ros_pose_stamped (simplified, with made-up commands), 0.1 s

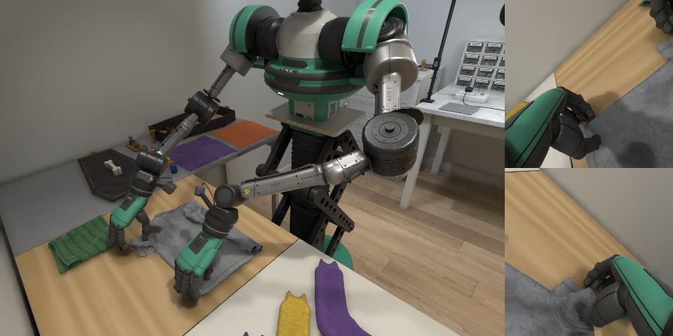R 606 -114 782, 0 -1 -100, 100 6 0, 31, tips 15 24 124, 21 70 125, 4 70 125, -12 71 122, -27 73 110. L 565 111 779, 0 1 -100, -100 7 0, 31, tips 14 -24 124, 21 -70 126, 4 -70 125, -12 -70 122, -28 -72 109. Base. Camera 771 537 1330, -59 -63 -50, -71 70 -5
right_pose: {position: {x: 0.6062, y: -0.1138, z: 0.7817}, orientation: {x: 0.687, y: 0.726, z: -0.005, w: 0.001}}
right_gripper: {position: 0.0311}
right_thumb: {thumb_x: 0.0150, thumb_y: 0.0236, thumb_z: 0.1242}
right_index: {index_x: 0.0210, index_y: 0.0697, index_z: 0.1253}
right_middle: {middle_x: 0.0039, middle_y: 0.0697, middle_z: 0.1250}
right_ring: {ring_x: -0.0124, ring_y: 0.0709, ring_z: 0.1218}
right_little: {little_x: -0.0272, little_y: 0.0728, little_z: 0.1095}
left_pose: {position: {x: 0.5647, y: 0.1112, z: 0.7788}, orientation: {x: -0.683, y: 0.730, z: 0.002, w: 0.002}}
left_gripper: {position: 0.0310}
left_thumb: {thumb_x: 0.0144, thumb_y: -0.0241, thumb_z: 0.1241}
left_index: {index_x: 0.0212, index_y: -0.0701, index_z: 0.1257}
left_middle: {middle_x: 0.0042, middle_y: -0.0700, middle_z: 0.1254}
left_ring: {ring_x: -0.0123, ring_y: -0.0704, ring_z: 0.1215}
left_little: {little_x: -0.0277, little_y: -0.0717, little_z: 0.1094}
base: {forward: 0.0000, left: 0.0000, turn_left: 0.000}

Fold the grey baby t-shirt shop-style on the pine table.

right_pose: {position: {x: 0.6054, y: -0.1138, z: 0.7763}, orientation: {x: 0.687, y: 0.726, z: -0.005, w: 0.001}}
right_gripper: {position: 0.0316}
right_thumb: {thumb_x: 0.0151, thumb_y: 0.0235, thumb_z: 0.1242}
right_index: {index_x: 0.0210, index_y: 0.0702, index_z: 0.1253}
right_middle: {middle_x: 0.0038, middle_y: 0.0703, middle_z: 0.1251}
right_ring: {ring_x: -0.0125, ring_y: 0.0709, ring_z: 0.1219}
right_little: {little_x: -0.0271, little_y: 0.0727, little_z: 0.1095}
left_pose: {position: {x: 0.5639, y: 0.1112, z: 0.7764}, orientation: {x: -0.683, y: 0.730, z: 0.002, w: 0.002}}
left_gripper: {position: 0.0307}
left_thumb: {thumb_x: 0.0146, thumb_y: -0.0238, thumb_z: 0.1241}
left_middle: {middle_x: 0.0042, middle_y: -0.0701, middle_z: 0.1254}
left_ring: {ring_x: -0.0123, ring_y: -0.0705, ring_z: 0.1215}
left_little: {little_x: -0.0276, little_y: -0.0719, little_z: 0.1094}
